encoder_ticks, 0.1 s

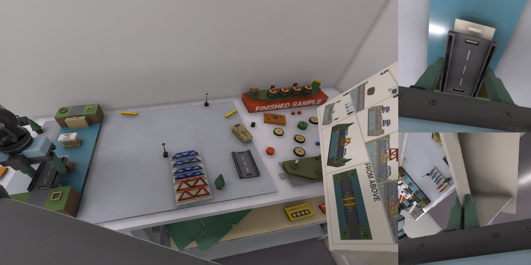R joints 127 62 -83 79 -56 101 -146, 478 -366 1255, 6 51 -86, -7 -86 -51, 3. L joints 87 98 -88 114 -94 74 42, 306 528 933, 0 -1 -100, 43 -90 1, 67. Torso joints 481. Base. Head 15 46. Camera 136 19 1404, 67 18 -72, 26 -97 0
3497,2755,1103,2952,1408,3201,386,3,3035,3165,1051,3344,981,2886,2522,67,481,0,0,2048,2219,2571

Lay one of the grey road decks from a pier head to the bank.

3499,2753,1104,2950,1410,3202,387,3,3030,3163,1042,3343,975,2871,2523,62,480,0,0,2048,2219,2571
